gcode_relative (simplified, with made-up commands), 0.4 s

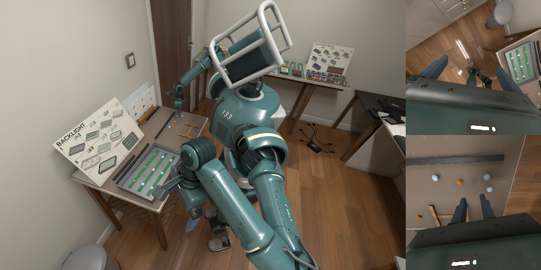R 275 -515 74, 0 0 -100, -25 -97 0, 30. L 303 330 385, 22 9 -97, 38 -92 0, 110. Base. Camera 297 562 884, -13 -71 -69, -99 13 5

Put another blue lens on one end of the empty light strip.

T1 G91 G1 X-16.5 Y-36.8 Z-28.7
